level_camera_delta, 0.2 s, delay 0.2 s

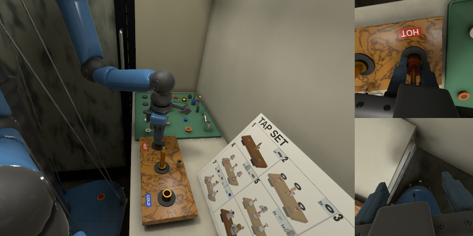R -91 379 41, 19 97 -16, -66 0 -75, 94. L -20 431 499, 0 100 0, 12 0 99, 25. Base. Camera 511, 6 56 83, 99 -11 0

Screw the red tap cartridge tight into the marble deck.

R500500500 L500500501501435500515 B500500500
